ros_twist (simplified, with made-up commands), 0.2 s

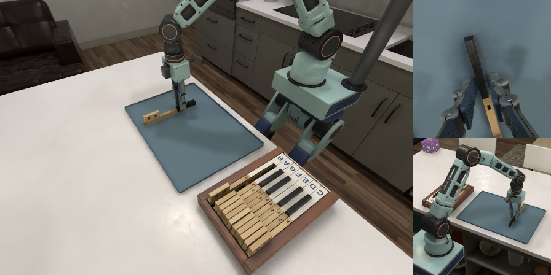R 506 -190 46, -1 0 -100, -5 100 0, 22. Base. Camera 770 459 562, -35 -60 -72, -86 51 -1

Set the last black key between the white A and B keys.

twist: {linear: {x: 0.000, y: 0.000, z: 0.000}, angular: {x: 0.00, y: 0.00, z: 0.00}}
gripper: {position: 0.000}
cmd_vel: {linear: {x: 0.000, y: 0.000}, angular: {z: 0.00}}
